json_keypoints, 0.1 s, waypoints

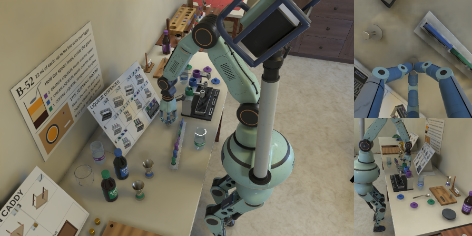R 383 -82 40, 0 1 -100, -26 96 1, 6, tips 0 -10 146, 9 5 146, -11 6 146. Base. Camera 42 982 1094, 20 -71 -68, -96 -27 0
{"arm": {"points": [383.8, -83.4, 159.7, 386.8, -95.0, 39.6, 379.9, -69.8, 39.8], "thumb": [0.0, -10.0, 145.9], "index": [9.5, 5.4, 146.2], "middle": [-10.6, 6.3, 146.0]}, "base": [0.0, 0.0, 0.000]}

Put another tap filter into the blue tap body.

{"arm": {"points": [378.1, -117.8, 231.4, 380.2, -126.4, 111.3, 375.0, -107.1, 111.5], "thumb": [0.0, 1.8, 139.2], "index": [-6.2, -3.4, 136.6], "middle": [5.6, -3.3, 135.7]}, "base": [-0.1, 0.7, 0.000]}
